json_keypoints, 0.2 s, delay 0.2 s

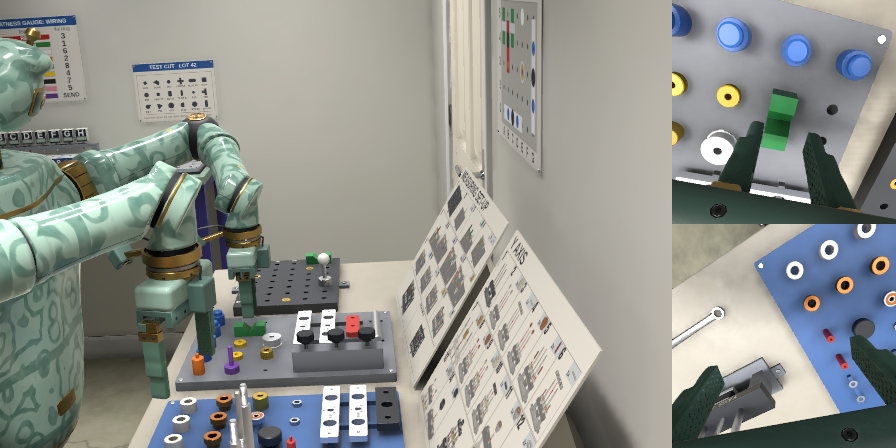R 448 -240 167, -1 0 -100, 17 99 0, 110. L 402 250 52, 0 1 -100, -11 99 1, 36. Base. Camera 785 -1148 599, -15 95 -27, 99 14 -6
{"right": {"points": [448.2, -240.0, 286.8, 436.3, -303.7, 166.7, 458.7, -175.7, 166.9]}, "left": {"points": [401.7, 248.4, 171.6, 398.6, 277.5, 51.9, 404.8, 222.2, 51.2]}, "base": [0.0, 0.0, 0.000]}

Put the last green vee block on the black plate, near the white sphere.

{"right": {"points": [448.0, -239.3, 287.1, 436.2, -303.1, 167.0, 458.6, -175.0, 167.2]}, "left": {"points": [400.7, 245.3, 163.4, 397.4, 273.2, 43.5, 403.7, 218.0, 43.3]}, "base": [0.1, 0.0, 0.000]}
